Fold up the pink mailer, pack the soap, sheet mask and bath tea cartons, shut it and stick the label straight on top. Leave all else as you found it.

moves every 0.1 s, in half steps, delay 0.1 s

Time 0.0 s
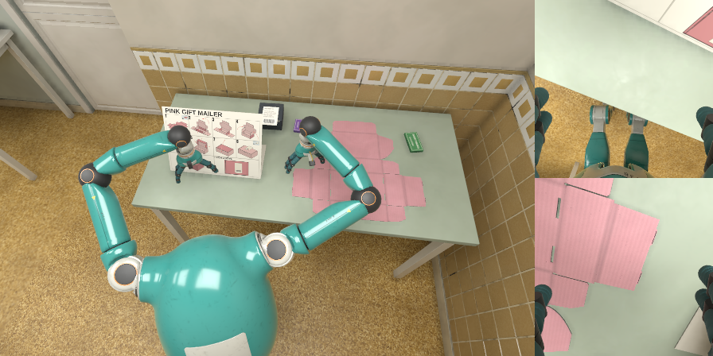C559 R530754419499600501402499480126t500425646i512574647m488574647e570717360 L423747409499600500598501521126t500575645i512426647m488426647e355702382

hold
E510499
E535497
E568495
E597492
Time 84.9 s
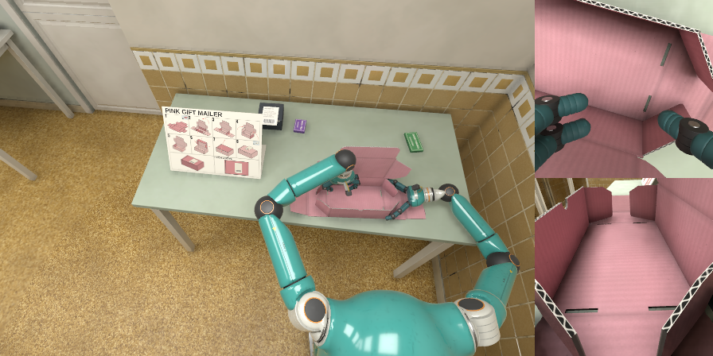C559 R613783392405530509508498600126t500415639i512584640m488582642e696772318 L564765397512599510402513488057t500537635i512462639m488464636e493722356

Rm500487506 L446496496484448473500t500499500i500501500
Rm500486506 L450500502482450473500t500496503i500505499m500505499
L450504504480452473500t500500501i500501499m500499500
Rt500508504i500497501m500485505 L452504504478452472500m500499500
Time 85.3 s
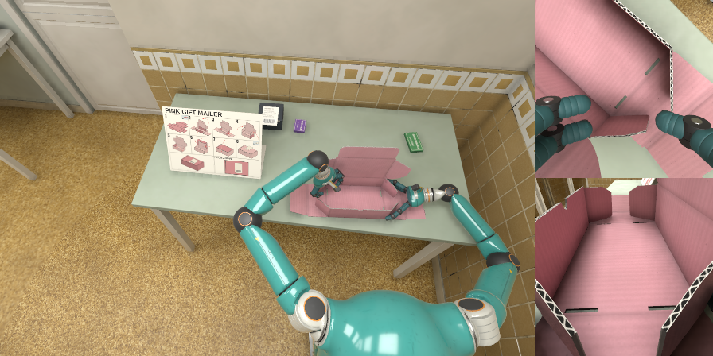C559 R613783392405530509508498600126t500415639i512583641m488581642e696772318 L550762395532594507423530444050t500534635i512467635m488467634e475723348

L458504503476452472500t500502498
L462506503476454474500
L470506502474456476500i500499500
L476508502470456478500
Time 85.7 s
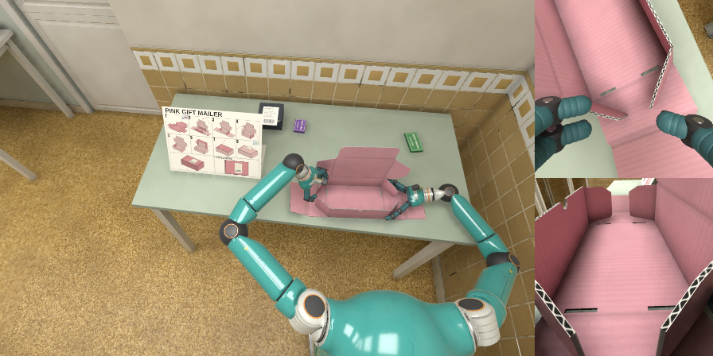C559 R613783392405531509508498600126t500414639i512583641m488581642e696772318 L542762396547588506451532419053t500536634i512466634m488466634e464727340

L482524505466456478500e478510478
L486546507464456475500e481514481
L491558509464460475500e485526487
L493560509468464478500
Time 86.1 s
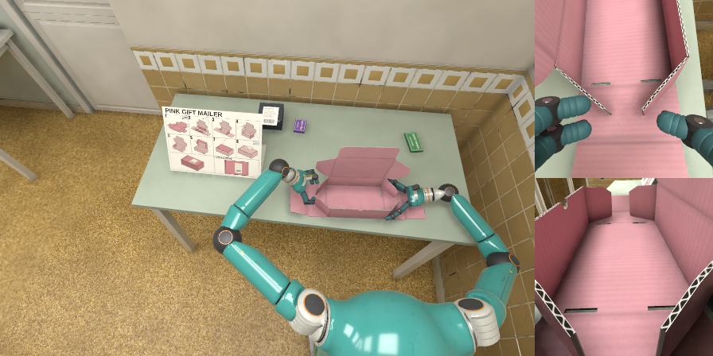C559 R613783392405530509508498600126t500414639i512583641m488581642e696772318 L539768396561579503486514402053t500536633i512466634m488466634e459729335

L496540504481478485500
L498514502494492494500
L500502500
hold
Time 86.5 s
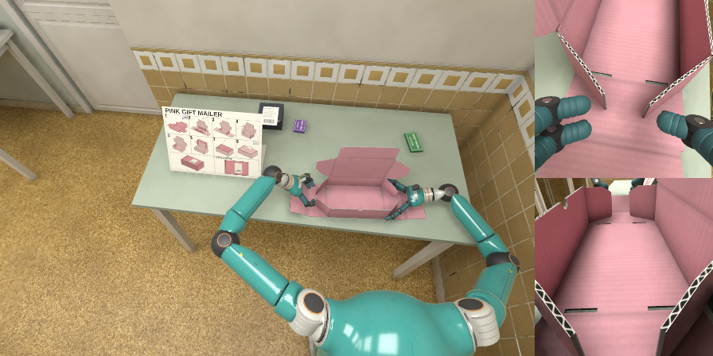C559 R613783392405531509508498600126t500414639i512582641m488581642e696772318 L538776397569572503504499400053t500536633i512466634m488466634e457734333

L502502500
L516514501
L536528499
L548526496
L550514496502500500500
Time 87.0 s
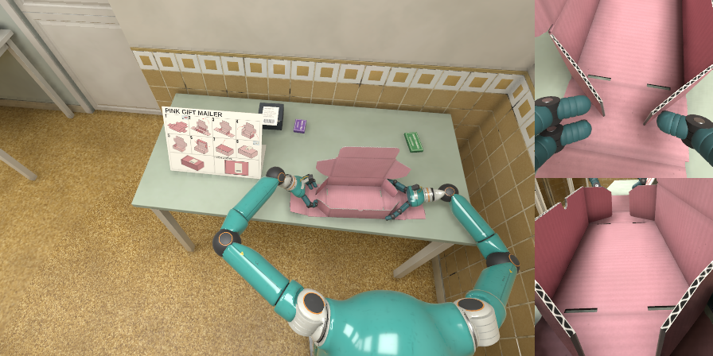C559 R613783392405531509508498600126t500414639i512582641m488581642e696772318 L540778397569572503504500400053t500536633i512466634m488466634e458735335

L548506496
L544504495
Rt500508504i500499501m500485506 L530504498
L516502499
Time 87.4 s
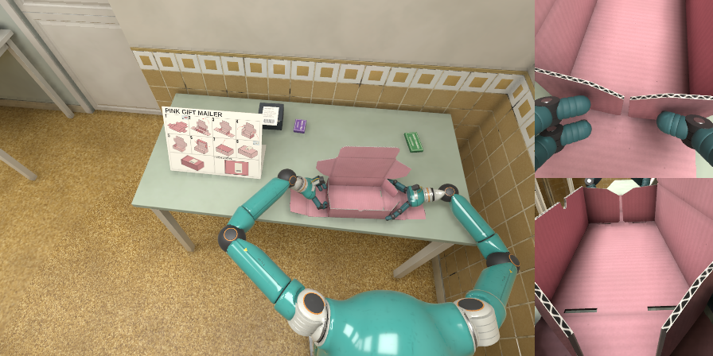C559 R613783392405531509508498600126t500414638i512583641m488581642e696772318 L552781397569572503504500400053t500536633i512465634m488466634e462737339

L504498500i500500501
L492494501
L474480502
L454470505e480478479
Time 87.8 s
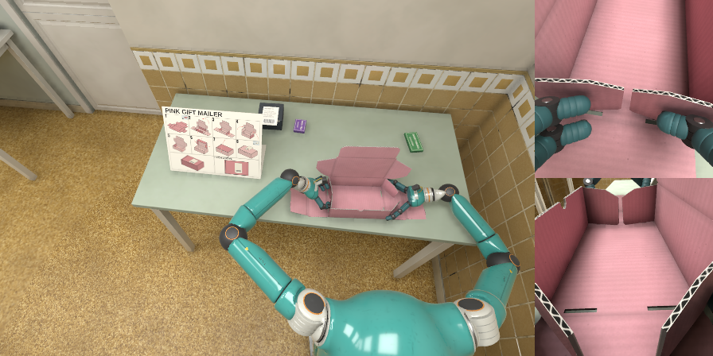C559 R613783392405531509508498600126t500414638i512583641m488581642e696772318 L553781396569572503504500400053t500536633i512465634m488466634e462737339

L462476505
L484490501
L498498500
hold
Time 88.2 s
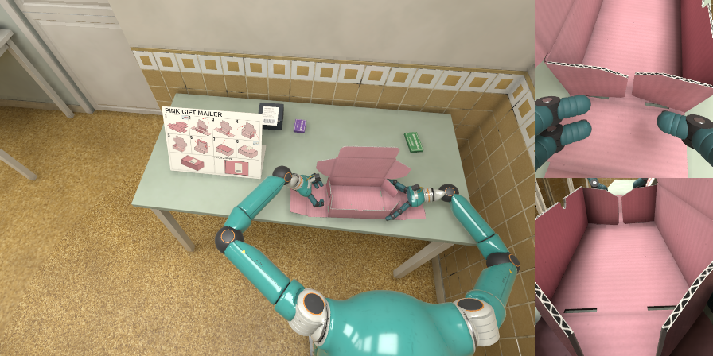C559 R613783392405531509508498600126t500414638i512583641m488580642e696772318 L546776397569572503504500400054t500536633i512465634m488466634e460734336

Lt500498498i500502497m500503497
L492498501506512506500t500494496i500505496m500505497
L482496501517526513500
L474494502527538518500t500497498i500504499m500504499
L468490502532546522500
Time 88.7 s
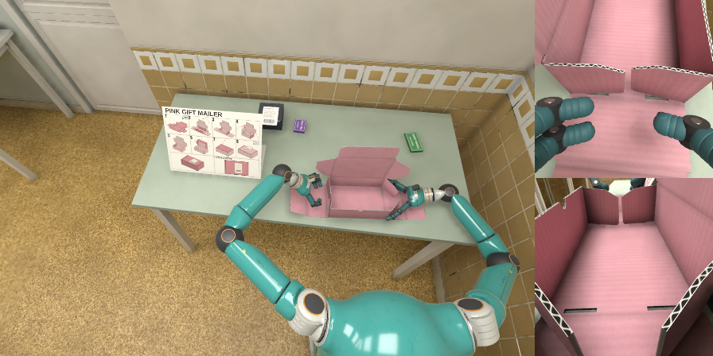C559 R613783392405531509508498600126t500414638i512583641m488580642e696772318 L544776397566575501494506400045t500531630i512469631m488470631e460734337

L464490501536552525500t500499500i500502500
L460490501538556527500
L460492501534556524500e502482500
L460494501530556522500t500499500
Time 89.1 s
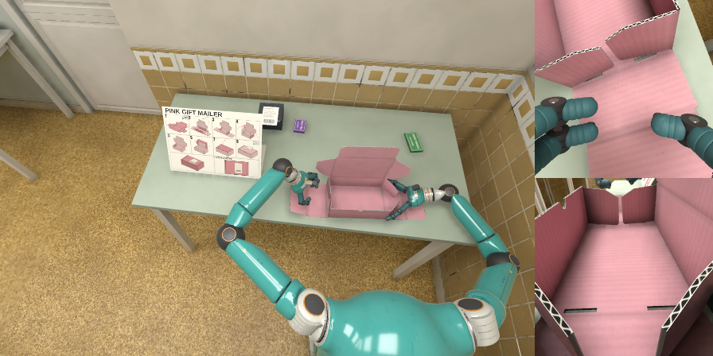C559 R613783392405531509508498600126t500414638i512583641m488580642e696772318 L537774397553585500460525412042t500530629i512472631m488472631e461732338

L460498501528558520500
L460504501524560520500
L458510501522564522500
L458514501520570527500
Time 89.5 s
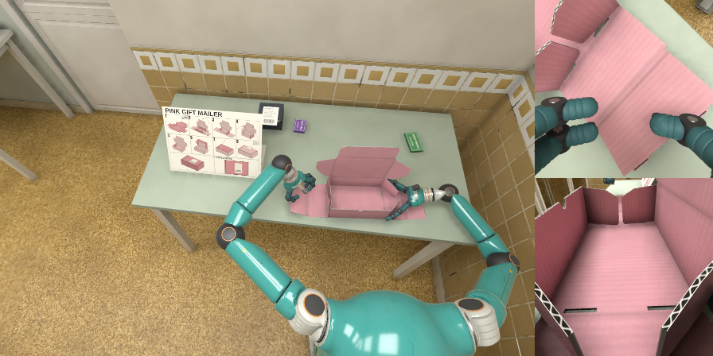C559 R613783392405531509508498600126t500414638i512583641m488580642e696772318 L526773397536593500419531450040t500529629i512472631m488472631e461729338

L460518501516566525500e507494510
L466522502512558523500
L478528502509538515500
L492536499505518508500
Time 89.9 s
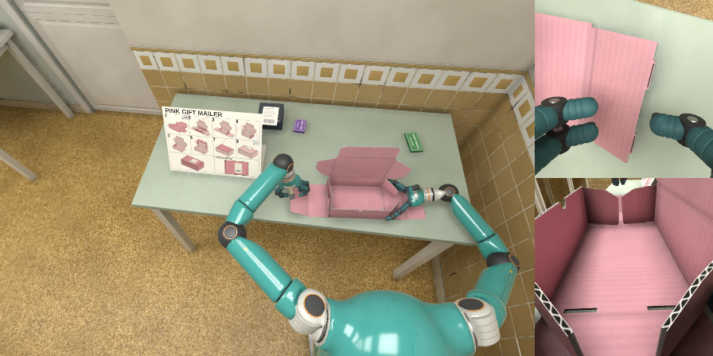C559 R613783392405531509508498600126t500414638i512583641m488580642e696772318 L517777397517598498402517499040t500529629i512472631m488472631e463729339

L500546498502506504500
L510552499
L520540499
L528522498
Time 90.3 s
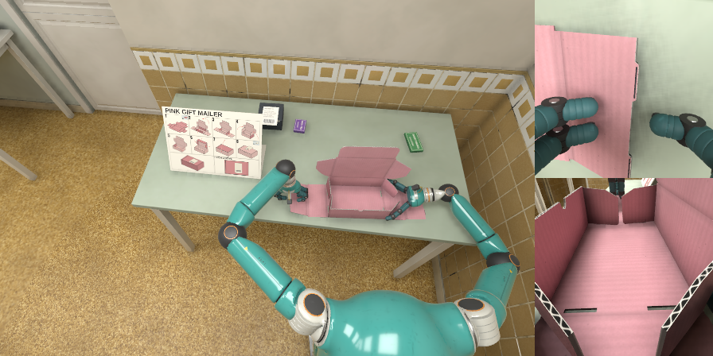C559 R613783392405531509508498600126t500414638i512583641m488580642e696772318 L517787397514599499401514508040t500529629i512472631m488472631e463733339

L534506497
L534494498500500496500
L526472500499500484500
L514450501498500468500
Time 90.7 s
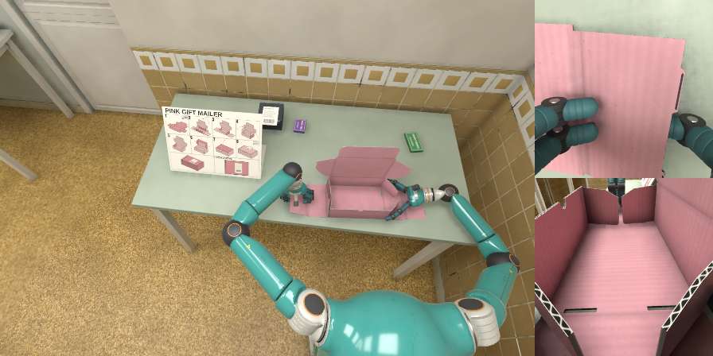C559 R613783392405531509508498600126t500414638i512583641m488580642e696772318 L524789397515599499401515508040t500529629i512472631m488472631e465734342

L508436499497500458500e474488476
L510432499495500456500e476490476
L522430498495500458500e485492483
L534430498497500460500
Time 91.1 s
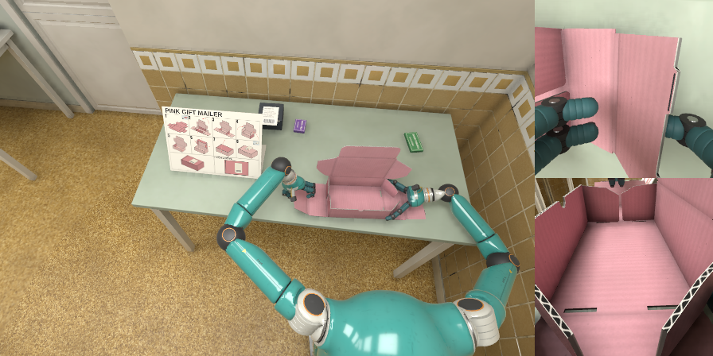C559 R613783392405531509508498600126t500414638i512583641m488580642e696772318 L527776396541591497409541507040t500529629i512472631m488472631e461733337

L542436497497502462500
L550442496497500464500
L560448496498500466500t500499500
L566456493496500466500
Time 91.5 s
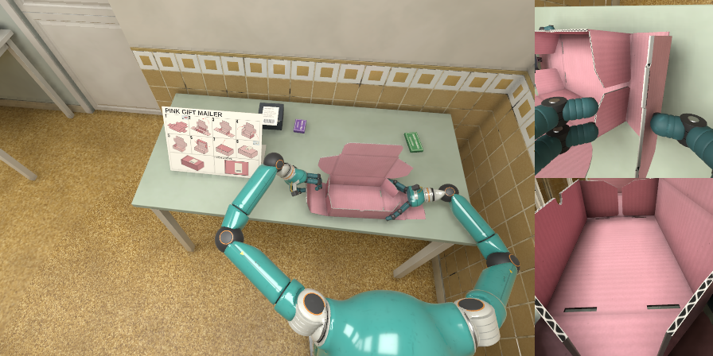C559 R613783392405530509508498600126t500413638i512584640m488581642e696772318 L537761396566575495425566506041t500530630i512472631m488472631e460733336

L576474492496500470500t500498500
L584490494498500476500e520518521
L560496496499500486500
L522498498
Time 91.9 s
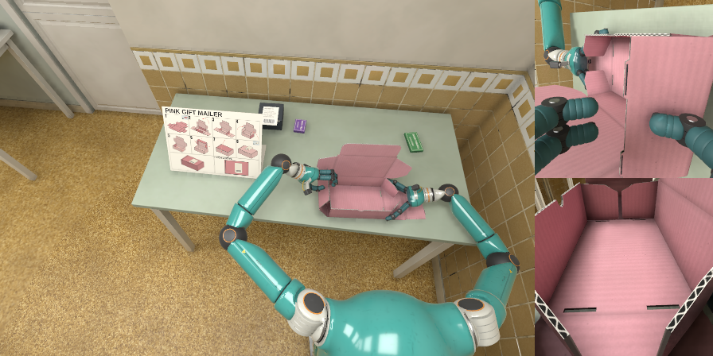C559 R613783392405531509508498600126t500413638i512584640m488581642e696772318 L551754394579561494440580504040t500529630i512472631m488472631e463737340

L502500500
hold
hold
Lt500501500
L512502499500500498500
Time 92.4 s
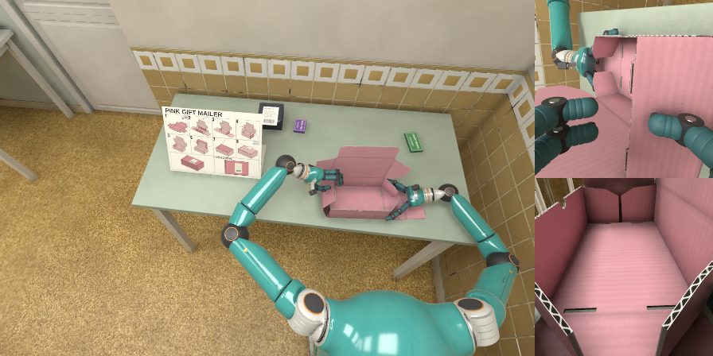C559 R613783392405531509508498600126t500413638i512583641m488580643e696772318 L557754394582557494443582504039t500528629i512472631m488472631e464737341

L546502497499500492500
L554498496499500490500
L512492499
L456486505t500501501
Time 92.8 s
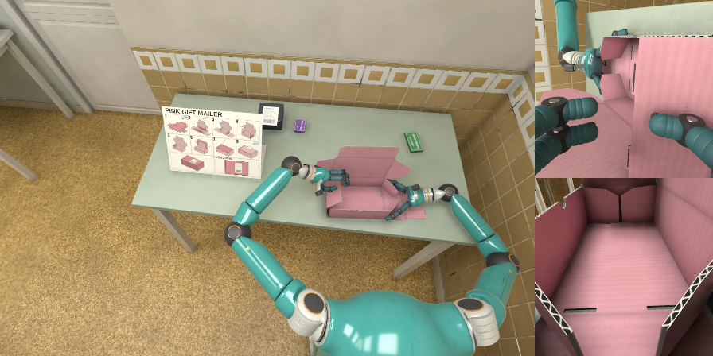C559 R613783392405531509508498600126t500413638i512583641m488580643e696772318 L564754393584554493446584504040t500529629i512472631m488472631e466739343

L404482509e463484467
L376484511e457484457
L374496511e461492459
L382512511e469494466
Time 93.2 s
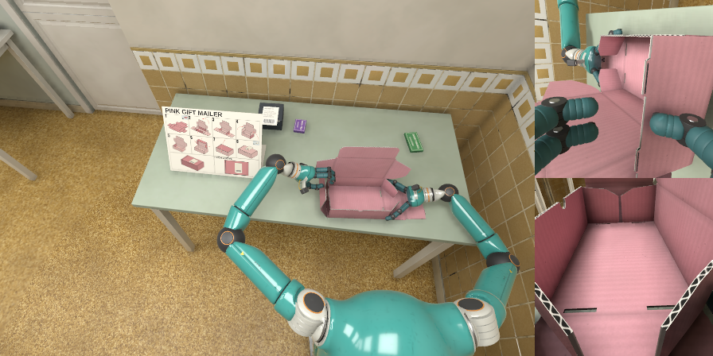C559 R613783392405531509508497600126t500413638i512583641m488580643e696772318 L546750395584553494447585504041t500530630i512472631m488472631e459737336

L392528510500502500500e476500470
L412548508500502498500t500499500
L444580506500500496500
L476594502500500496500
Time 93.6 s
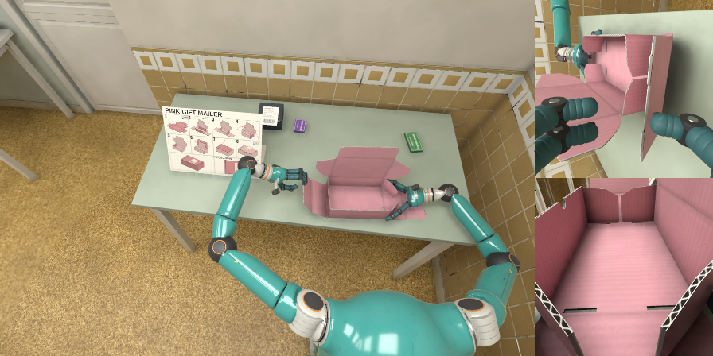C559 R613783392405531509508497600126t500413638i512583641m488580643e696772318 L523756397585553493448585504041t500530630i512472631m488472631e454737329

L500582500500500496500
L528558500500500496500
L568532495e509516509
L594516491500500498500e513506517
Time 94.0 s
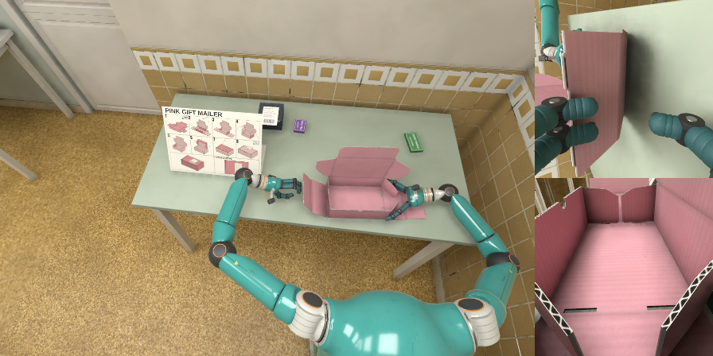C559 R613783392405531509508498600126t500413638i512583641m488580643e696772318 L522773397587549493451587504040t500529630i512472631m488472631e453746328

L592504493
L580498494
L570496493
L562492493500500502500
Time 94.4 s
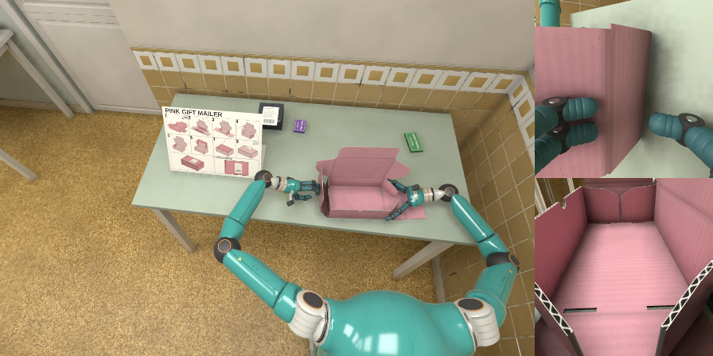C559 R613783392405531509508498600126t500413638i512583641m488580643e696772318 L541775395587548493452588504040t500529630i512472631m488472631e457748333

L556486496500500506500
L548484496501500508500
L536488497501500514500
L526494496502500522500i500498501m500498501e518466521
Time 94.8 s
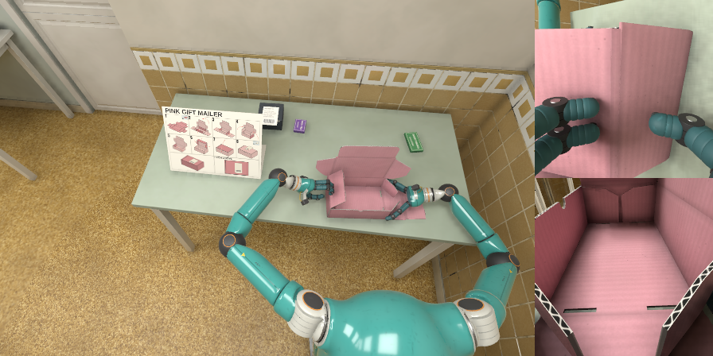C559 R613783392405531509508498600126t500413638i512583641m488580643e696772318 L553772394586551493449586504038t500529630i512473630m488473630e461747337

L518502497503500536500
L512506499504500548500
L512510499504500552500
L510514499504500552500t500500499m500498501
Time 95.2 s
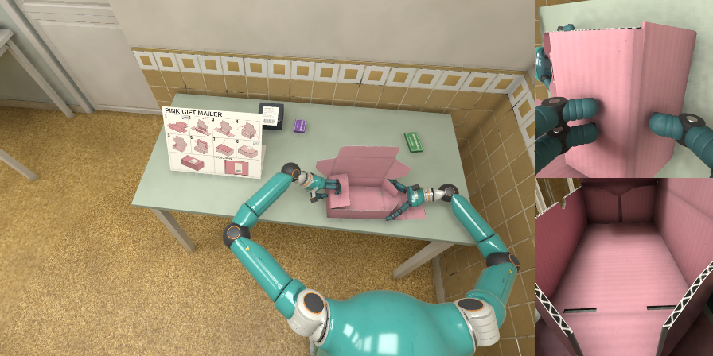C559 R613783392405531509508498600126t500413638i512583641m488580643e696772318 L557772394570571495429571506040t500529630i512472630m488472630e466739342

L508520499504500550500m500498502
L504524500504500548500i500499502m500499502
L502530500503500544500i500499502e550476528
L502532500503500536500e544482523
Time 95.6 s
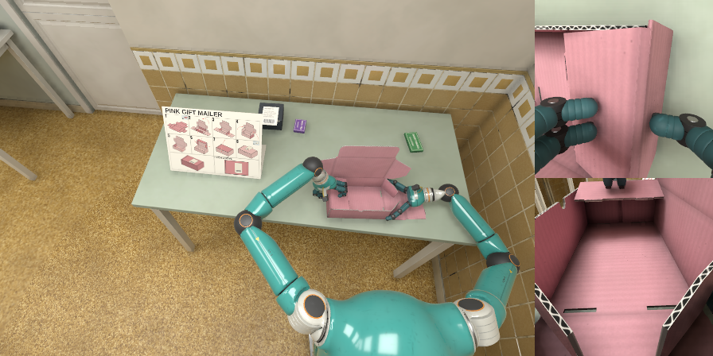C559 R613783392405531509508498600126t500413638i512583641m488580643e696772318 L558775394540591497409541508041t500529629i512472630m488470631e476731350

L500530502502498528500m500501500e535488517
L498524502501498520500
Li500501500
Lm500502499
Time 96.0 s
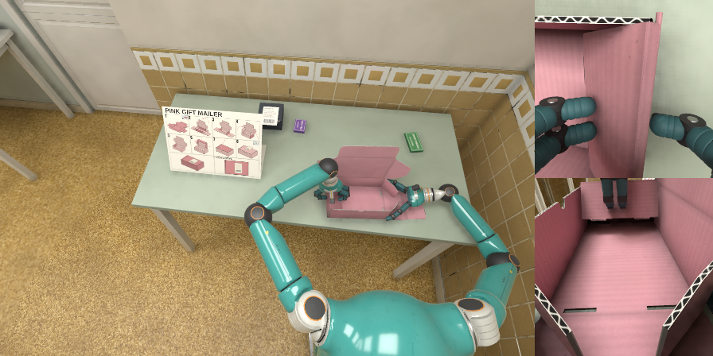C559 R613783392405530509508498600126t500413638i512583641m488580643e696772318 L558781394520598499402520507042t500529629i512470632m488470632e484729354

L498502500i500502500
Li500502499
Li500502499m500502499
Lm500502499
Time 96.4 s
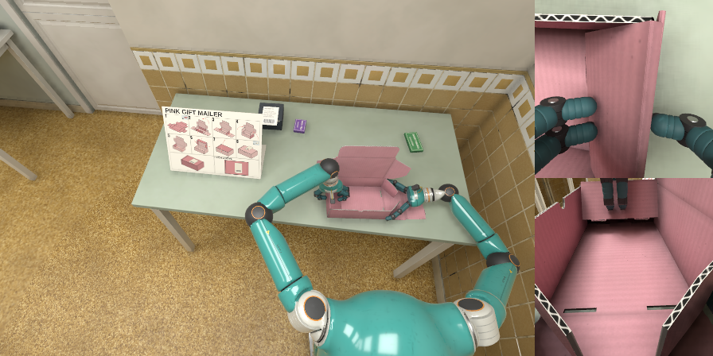C559 R613783392405531509508498600126t500413638i512583641m488580643e696772318 L558782394519598499402519507041t500529629i512471632m488471631e484729354

L498508498510500505500i500502499
L498516496523500514500t500499500
L498516494533498518500t500495501i500501500m500499500
L496514494537496515500m500499500
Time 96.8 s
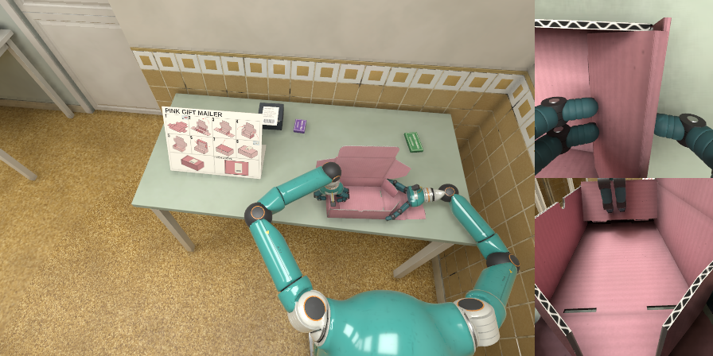C559 R613783392405531509508497600126t500413638i512583641m488580643e696772318 L558783394514599507401513509040t500529629i512472630m488473630e484728354

L494510496539496509500t500496500i500500501
L494506500536498503500t500497500
L496502500532500500500
L496500500526500498500i500501499
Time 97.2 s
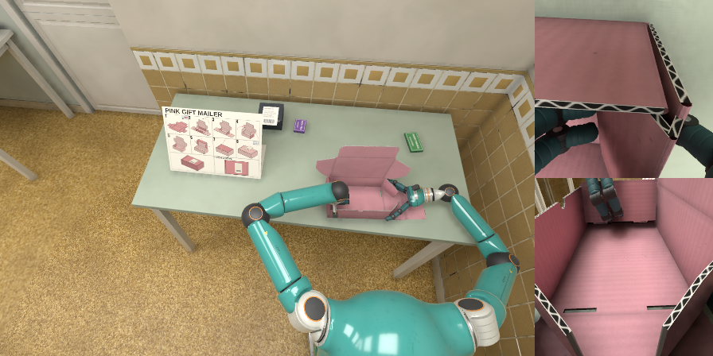C559 R613783392405531509508497600126t500413638i512583641m488580643e696772318 L557785394506593535400504508035t500524630i512471631m488472630e481727352

L494500502520502497500t500498500i500501499
L494500502514504495500
L494498500510504493500i500501500
L494496500507504491500
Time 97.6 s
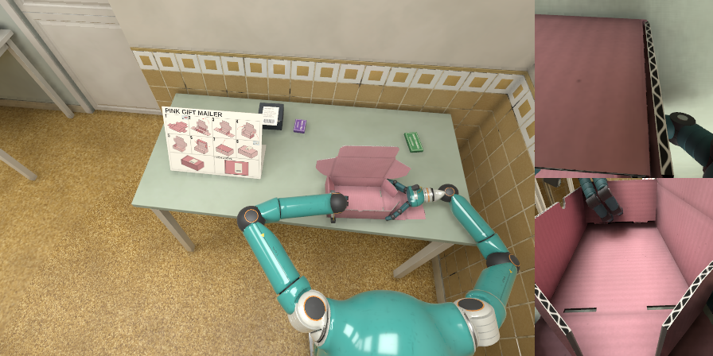C559 R613783392405530509508498600126t500413638i512583641m488580643e696772318 L556785394509586549401505510034t500522630i512470631m488472630e477728350

L494496500503506492500i500501499
L496496502501506490500t500502500i500498500
L496498502499506490500t500498498i500504499m500504499
L496498500499506492500t500490494i500511496m500511496
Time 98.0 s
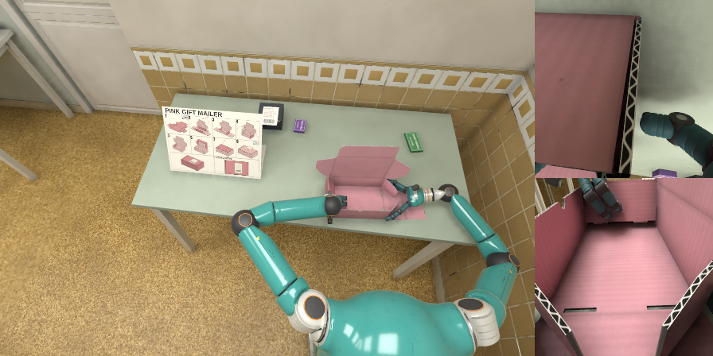C559 R613783392405530509508497600126t500413638i512583641m488580643e696772318 L555784394517584552402511514035t500522630i512468632m488472630e472728347

L496498500500504494500t500483490i500519493m500517493
L496500500498502496500
L498502500498500500500t500490496i500513495m500512496
L500502500500496506500t500492498i500509497m500510497
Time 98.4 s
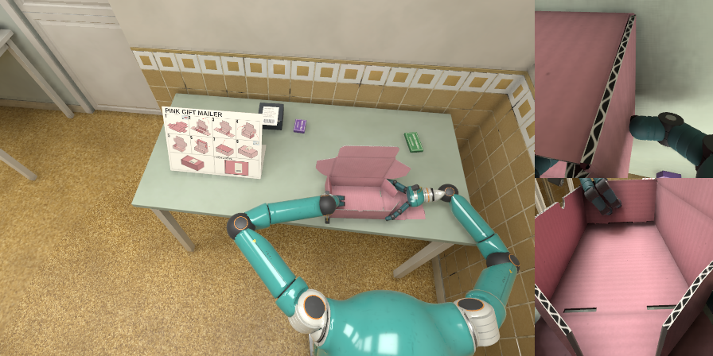C559 R613783392405530509508497600126t500413638i512583641m488580643e696772318 L554783394522583551403515517017t500513624i512477629m488480628e469729345

L500504500501492512500t500491497i500510496m500511496
L500510500501488518500t500489495i500512495m500513494
L500514502502486522500t500488494i500513495m500514494
L500514502499488520500i500511495e542490525
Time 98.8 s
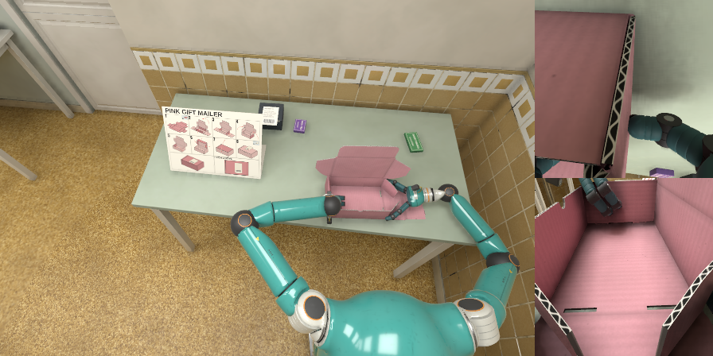C559 R613783392405531509508497600126t500413638i512583641m488580643e696772318 L554784394513584553401507512013t500511625i512480628m488482628e474728348

L500512502499492514500t500487493i500511496m500514495e527494516
Lt500486493m500514495
L500512502t500486492
hold
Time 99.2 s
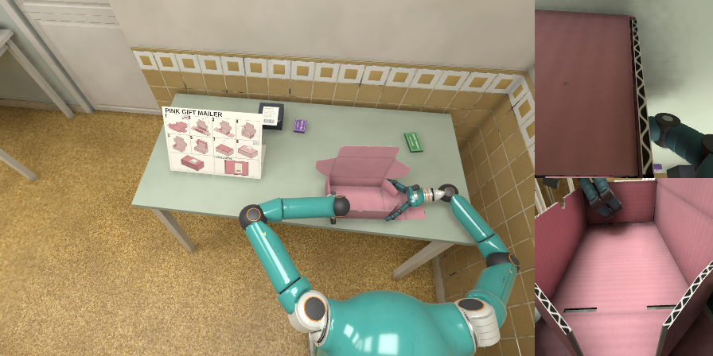C559 R613783392405530509508497600126t500413638i512583641m488580642e696772318 L554784394501584554400497506009t500510625i512483628m488484627e480727351

hold
L500510502498504494500
L500506502497512482500
L502502502496516474500t500485491i500511496m500515494
